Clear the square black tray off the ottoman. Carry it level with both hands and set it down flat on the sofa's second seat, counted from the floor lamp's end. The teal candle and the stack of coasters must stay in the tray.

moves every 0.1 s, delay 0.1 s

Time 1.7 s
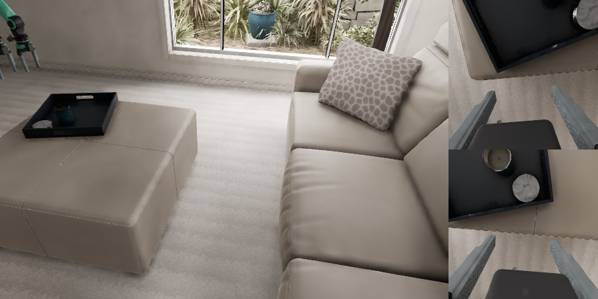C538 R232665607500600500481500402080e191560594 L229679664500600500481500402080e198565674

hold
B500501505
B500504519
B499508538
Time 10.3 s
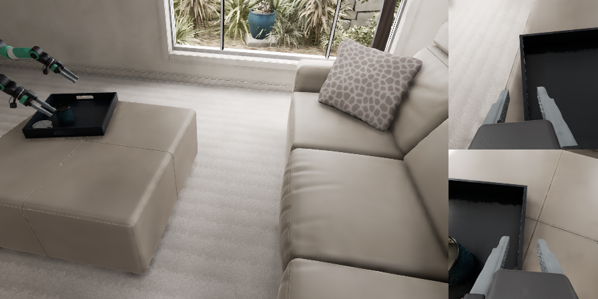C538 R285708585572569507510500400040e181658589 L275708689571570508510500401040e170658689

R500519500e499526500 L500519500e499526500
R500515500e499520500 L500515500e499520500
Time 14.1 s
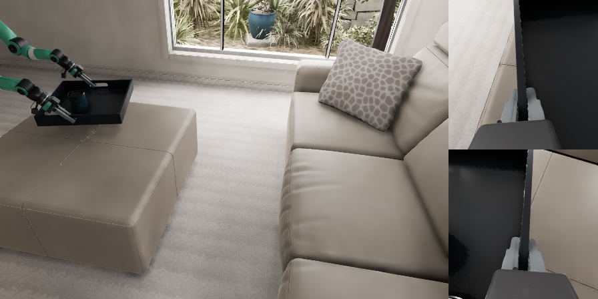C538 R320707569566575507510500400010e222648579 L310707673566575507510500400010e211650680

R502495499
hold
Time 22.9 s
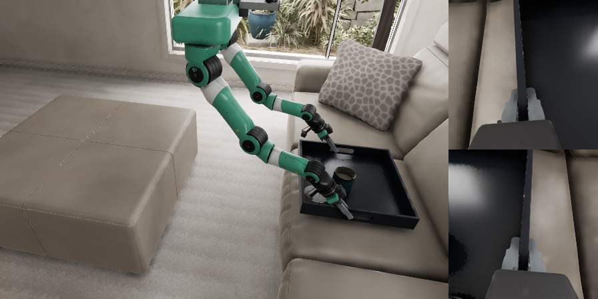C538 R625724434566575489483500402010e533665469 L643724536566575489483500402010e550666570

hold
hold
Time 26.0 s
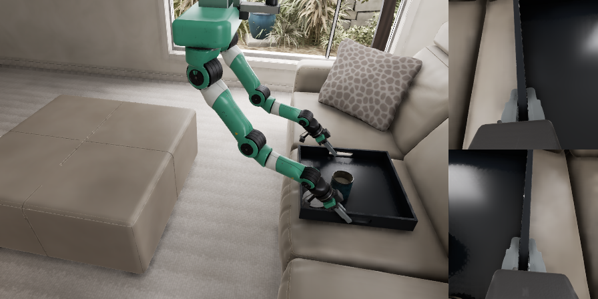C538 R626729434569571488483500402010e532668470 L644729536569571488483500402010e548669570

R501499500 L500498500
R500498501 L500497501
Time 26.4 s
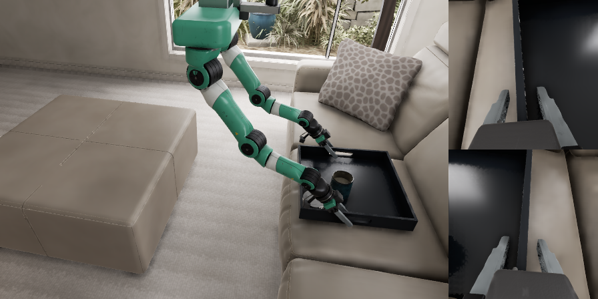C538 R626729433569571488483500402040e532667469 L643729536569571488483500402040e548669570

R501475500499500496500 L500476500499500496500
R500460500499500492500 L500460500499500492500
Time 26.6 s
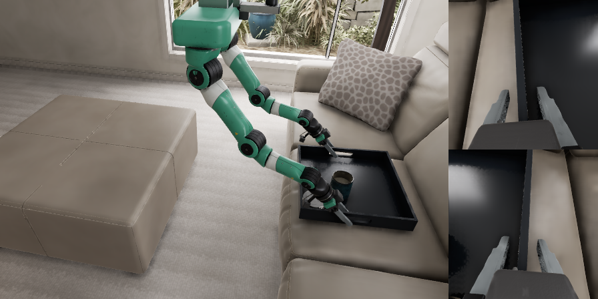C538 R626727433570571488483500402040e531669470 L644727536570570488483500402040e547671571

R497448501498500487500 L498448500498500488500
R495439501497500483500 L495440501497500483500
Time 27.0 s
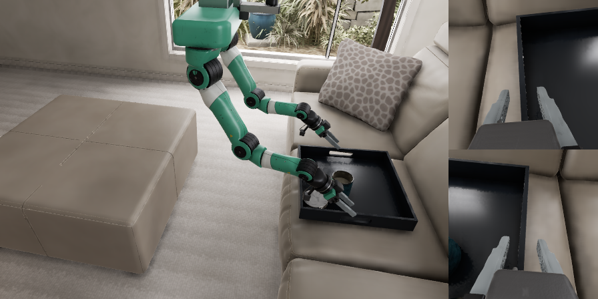C538 R625713433578562486482500402040e525673473 L643713536577562486482500402040e541674573

R483450503496500478500 L483450503496500478500
R482463504497500481500 L482464503497500481500
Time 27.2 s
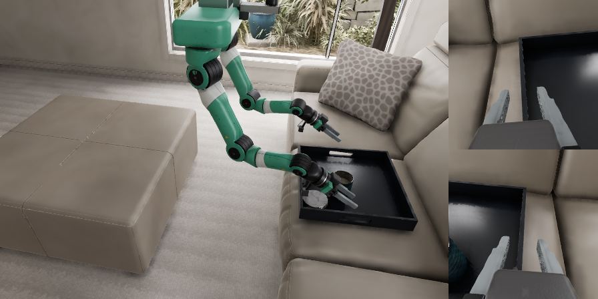C538 R623700434586549485482500402040e517678476 L641700536586549485482500402040e534679576

R484475503497500485500 L484475503497500485500
R490487502498500491500 L490487502
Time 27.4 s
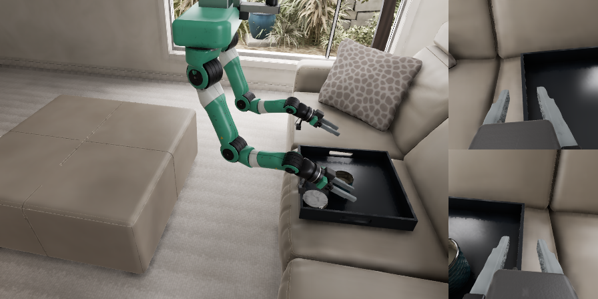C538 R620695434590541484482500402040e515680477 L638695537590541484482500402040e531680577

R496494500499500495500 L496493501499500495500
L500498500
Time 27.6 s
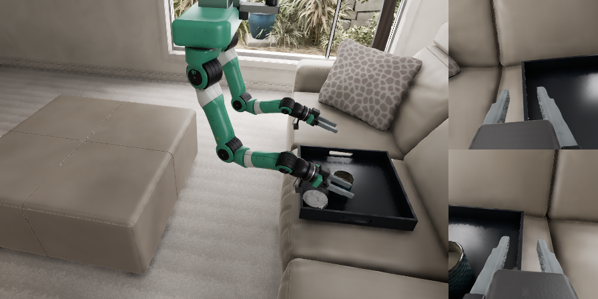C538 R618692435592535483482500402040e511681478 L635692537592535483482500402040e528682579

hold
hold
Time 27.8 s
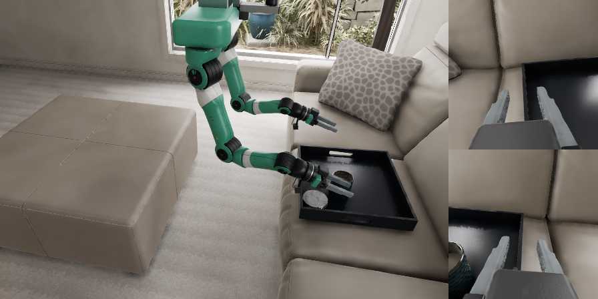C538 R618692435593534483482500402040e511681479 L635692537593533483482500402040e527682579

hold
hold
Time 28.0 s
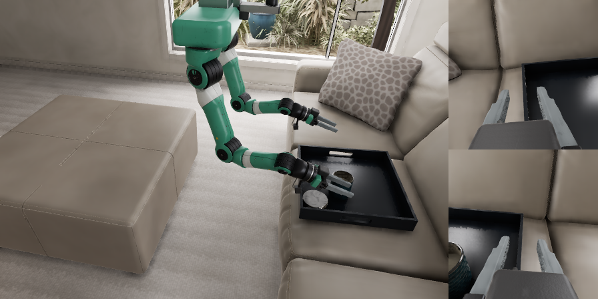C538 R618692435593533483482500402040e511681479 L635692537593533483482500402040e527682579

hold
hold
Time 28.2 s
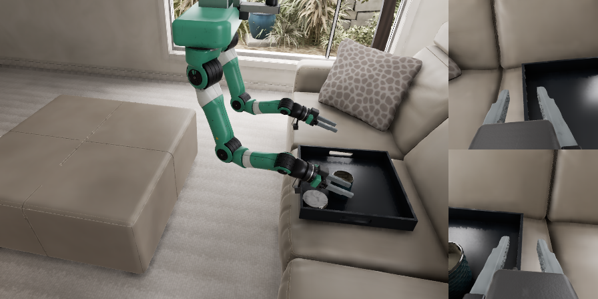C538 R618692435593533483482500402040e511681479 L635692537593533483482500402040e527682579

hold
hold
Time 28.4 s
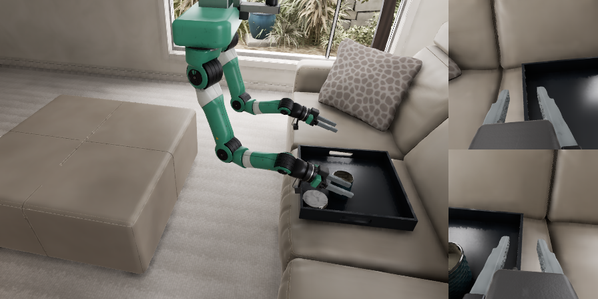C538 R618692435593533483482500402040e511681479 L635692537593533483482500402040e527682579

hold
hold
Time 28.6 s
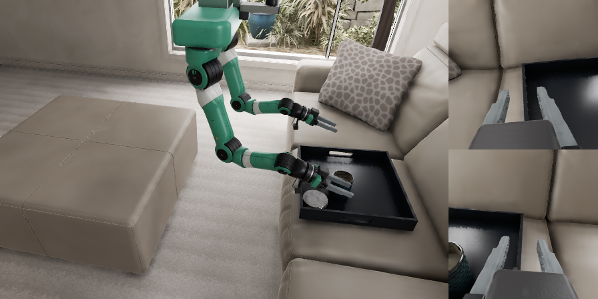C538 R618692435593533483482500402040e511681479 L635692537593533483482500402040e527682579

done
